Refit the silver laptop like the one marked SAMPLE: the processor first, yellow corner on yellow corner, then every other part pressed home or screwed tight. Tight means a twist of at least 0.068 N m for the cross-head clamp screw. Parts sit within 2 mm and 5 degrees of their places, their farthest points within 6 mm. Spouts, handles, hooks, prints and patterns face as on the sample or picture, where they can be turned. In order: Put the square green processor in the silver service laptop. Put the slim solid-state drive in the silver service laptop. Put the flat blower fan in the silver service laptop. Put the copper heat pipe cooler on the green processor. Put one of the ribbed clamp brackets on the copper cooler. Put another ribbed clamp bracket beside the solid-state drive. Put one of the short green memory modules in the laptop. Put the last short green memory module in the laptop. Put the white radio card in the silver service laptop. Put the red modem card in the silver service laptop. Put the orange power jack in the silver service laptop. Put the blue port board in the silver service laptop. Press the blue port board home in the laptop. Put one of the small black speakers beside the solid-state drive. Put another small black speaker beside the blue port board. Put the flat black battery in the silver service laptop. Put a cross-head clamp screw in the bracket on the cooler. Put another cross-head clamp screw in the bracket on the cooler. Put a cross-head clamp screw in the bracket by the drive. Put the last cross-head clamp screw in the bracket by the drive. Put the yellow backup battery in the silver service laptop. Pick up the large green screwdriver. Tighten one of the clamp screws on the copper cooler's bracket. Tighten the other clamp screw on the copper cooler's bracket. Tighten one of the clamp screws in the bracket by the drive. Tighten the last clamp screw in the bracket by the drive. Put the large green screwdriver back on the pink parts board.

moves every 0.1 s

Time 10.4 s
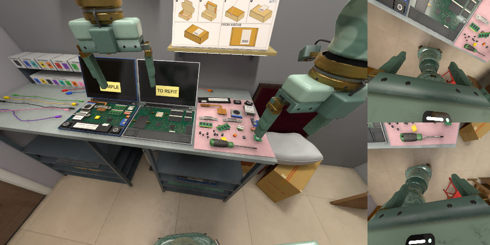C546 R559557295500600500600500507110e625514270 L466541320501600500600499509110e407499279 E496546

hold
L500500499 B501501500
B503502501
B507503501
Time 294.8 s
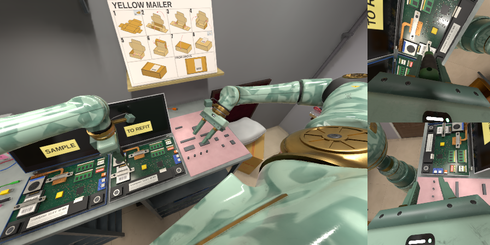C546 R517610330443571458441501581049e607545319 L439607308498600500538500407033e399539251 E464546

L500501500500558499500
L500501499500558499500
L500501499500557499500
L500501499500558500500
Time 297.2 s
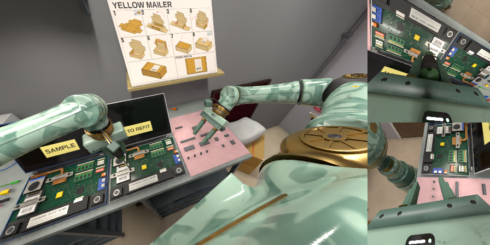C546 R517610330443571458441501581049e607545319 L439605308499600501423500436033e398549249 E464546

L500499500500443500500
L500499500500442500500
L500499499500443501500
L500499499500442501500
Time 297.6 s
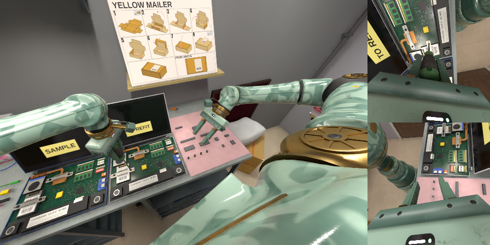C546 R517610330444571458441501581049e607545319 L439605308498600500499500400033e398541250 E464546

L500499499500442500500
L500499499500443500500
L500499500500443501500
L501499500500443501500
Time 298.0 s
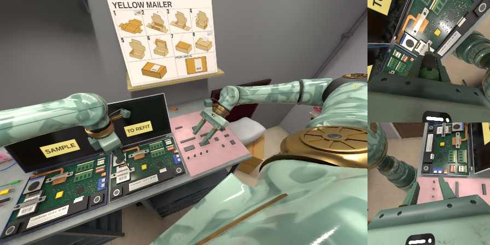C546 R517610330444571458441501581049e607545319 L439605308499600499576500436033e400534251 E464546

L501499500501443500500
L500499499501443500500
L500499499500443500500
L500499499500442500500
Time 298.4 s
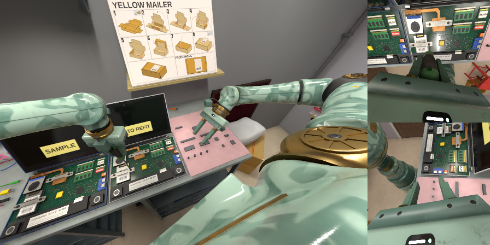C546 R517610330444571458441501581049e607545319 L440605308500600499599500517033e402527252 E464546

L500499500500443500500
L500499500500443500500
L500499500500447501500
L500503499500467501500
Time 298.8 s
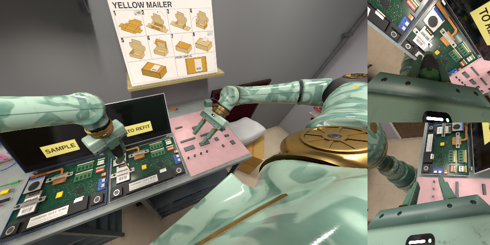C546 R517610330444571458441501581049e607545319 L440605309501600499557501582033e406519253 E464546

L500506499500493500500
L500505499500523499500
L500501500500546500500
L500501500500556500500
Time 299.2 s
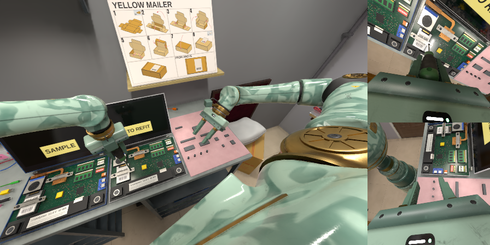C546 R517610330444571458441501581049e607545319 L440607308500600499585501552033e405523253 E464546

L500501500500558499500
L500501499500558499500
L500501499500557499500
L500501500500558499500e494515497
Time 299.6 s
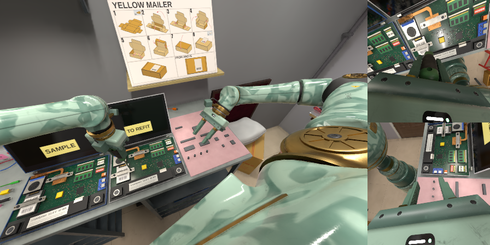C546 R517610330444571458441501581049e607545319 L440607308499600499595501469033e401531252 E464546

L500501500500558499500
L500501500500558499500
L500501500500557499500
L500501499500558499500
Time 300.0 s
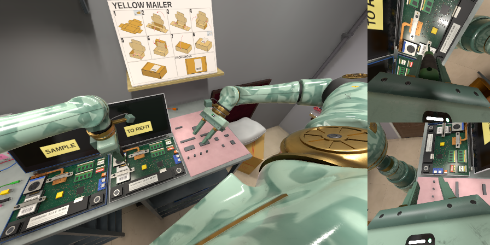C546 R517610330444571458441501581049e607545319 L439607308499600499537500407033e399538251 E464546

L500501499500557500500
L500501499500558500500
L500501499500558499500
L500501499500557499500
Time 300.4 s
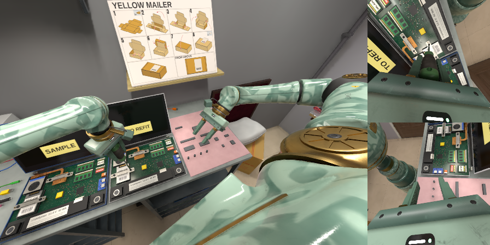C546 R517610330444571458441501581049e607545319 L439607308499600501453500412033e398545249 E464546

L500501499500557500500
L501501499500558500500
L500501500499557500500
L500501500499557499500
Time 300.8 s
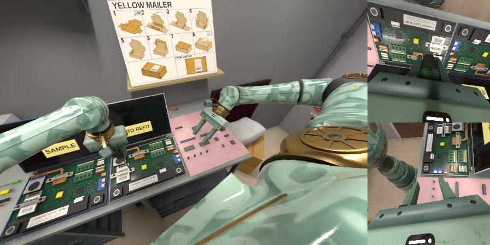C546 R517610330443571458441501581049e607545319 L439607308500600501402500479033e398552248 E464546

L500501499500558499500
L500501498500558499500
L500501499500554499500
L500501499500533500500
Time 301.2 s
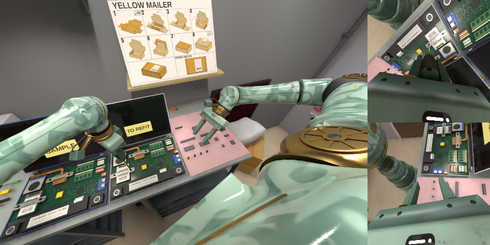C546 R517610330444571458441501581049e607545319 L439607308501600501417500556033e399559247 E464546

L500500499500511500500
hold
hold
L500497500499501500500
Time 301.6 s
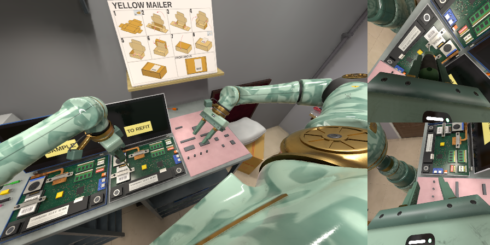C546 R517610330444571458441501581049e607545319 L439607308501600501419500559033e399559247 E464546

L500494500499498500500
L500494500500477500500
L501497500501454500500
L500499499500445501500
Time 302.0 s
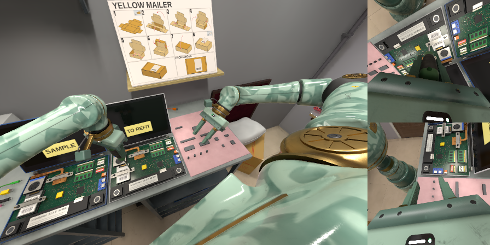C546 R517610330444571458441501581049e607545319 L440606308501600501402500518033e398555248 E464546

L500499499500444501500
L500499500500442500500
L500499500500442500500
L499499500500442500500
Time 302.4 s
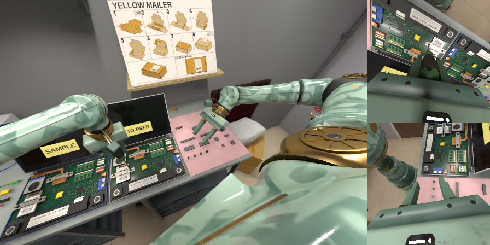C546 R517610330444571458441501581049e607545319 L440606308500600501423500436033e398548249 E464546

L500499500500443501500
L500499499500443501500
L500499499500443500500
L500499500501443500500
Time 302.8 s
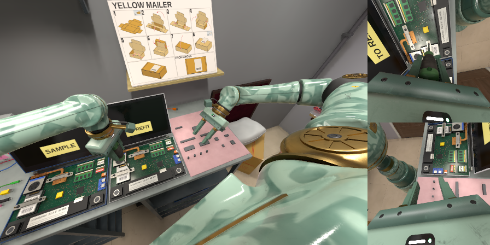C546 R517610330444571458441501581049e607545319 L439606308499600500499500400033e398541250 E464546

L500499500500443501500
L501499499500443500500
L501499499500442500500
L500499499500443500500
